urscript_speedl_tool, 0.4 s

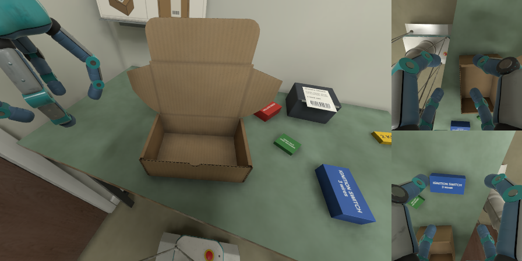R 352 138 75, 0 100 1, -80 1 -60, 96, tips 0 -55 123, 54 0 123, 0 55 123, -55 0 123. L -173 111 150, -3 100 2, -61 -3 79, 60, tips 0 37 123, 37 0 123, 0 -37 123, -37 0 123. Base. Head 8 48. Camera 1142, 0 74 67, 100 0 0

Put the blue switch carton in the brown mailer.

speedl(in_tool([0.000, 0.000, 0.001, 0.00, 0.00, 0.00]), a=5) # right
rq_move(60) # right
set_thumb([0.000, 0.000, 0.000]) # right
set_index([0.000, 0.000, 0.000]) # right
set_middle([0.000, 0.000, 0.000]) # right
set_ring([0.000, 0.000, 0.000]) # right
speedl(in_tool([-0.001, 0.001, 0.001, 0.00, 0.00, 0.00]), a=5) # left
rq_move(133) # left
set_thumb([0.000, 0.000, 0.000]) # left
set_index([0.000, 0.000, 0.000]) # left
set_middle([0.000, 0.000, 0.000]) # left
set_ring([0.000, 0.000, 0.000]) # left
set_base([0.023, -0.012, 0.314])
set_head([0.00, 0.00])
